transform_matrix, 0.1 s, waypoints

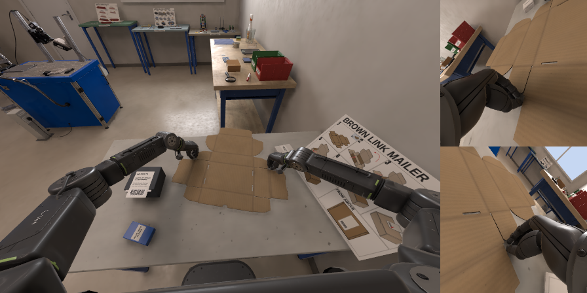R 524 -285 12, 0 0 -100, 96 28 0, 1, tips 12 33 104, 18 47 105, 4 47 105, -10 48 102, -23 49 92. L 617 97 13, 0 0 -100, -59 80 0, 3, tips 13 -32 105, 18 -48 106, 3 -47 105, -11 -48 102, -23 -49 92. Base. Camera 132 -6 609, 67 -5 -74, -7 -100 0
right matrix: -0.281 0.960 0.003 0.524 0.960 0.281 0.002 -0.285 0.001 0.003 -1.000 0.012; gripper: 0.001; thumb: 0.012 0.033 0.104; index: 0.018 0.047 0.105; middle: 0.004 0.047 0.105; ring: -0.010 0.048 0.102; little: -0.023 0.049 0.092
left matrix: -0.804 -0.594 0.003 0.617 -0.594 0.804 0.001 0.097 -0.003 -0.001 -1.000 0.013; gripper: 0.003; thumb: 0.013 -0.032 0.105; index: 0.018 -0.048 0.106; middle: 0.003 -0.047 0.105; ring: -0.011 -0.048 0.102; little: -0.023 -0.049 0.092
base: 0.000 0.000 0.000

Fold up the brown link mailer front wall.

right matrix: -0.296 0.955 0.005 0.523 0.955 0.296 0.001 -0.285 -0.001 0.005 -1.000 0.010; gripper: 0.004; thumb: 0.012 0.030 0.105; ring: -0.010 0.047 0.102; little: -0.023 0.048 0.092
left matrix: -0.799 -0.602 0.002 0.618 -0.602 0.799 0.001 0.097 -0.002 -0.001 -1.000 0.011; gripper: 0.004; thumb: 0.015 -0.030 0.105; middle: 0.003 -0.048 0.105; ring: -0.011 -0.047 0.102; little: -0.024 -0.049 0.092
